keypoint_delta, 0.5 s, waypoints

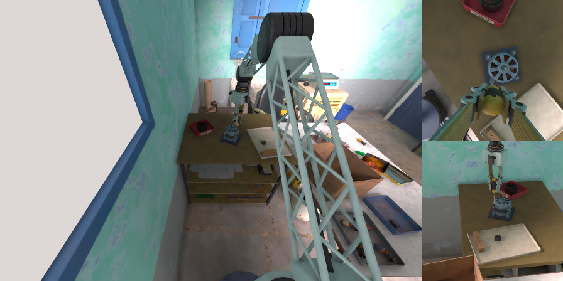R 198 619 933, 0 100 1, 65 0 76, 29. Base. Camera 837, 0 66 75, 100 0 0

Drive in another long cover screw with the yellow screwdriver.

R498480500528499517474500481 B500500500
